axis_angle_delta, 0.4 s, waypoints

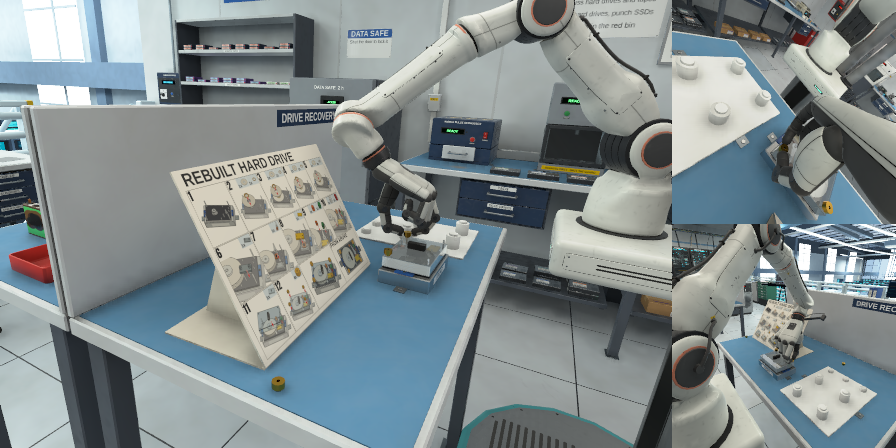R 487 182 53, -3 0 -100, -91 -42 3, 6, tips 24 47 154, 25 85 157, 9 64 89, -15 61 79, -31 60 72. Base. Camera 218 1053 369, 45 -84 -31, -88 -48 4

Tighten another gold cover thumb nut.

position: -0.2 -0.2 -0.1; rotation: -0.01 -0.01 1.00 46.4; gripper: 0.8; thumb: 0.0 -0.1 0.0; index: 0.0 0.1 -0.1; middle: 0.0 -0.2 0.6; ring: 0.0 -0.2 0.5; little: 0.1 -0.2 0.4
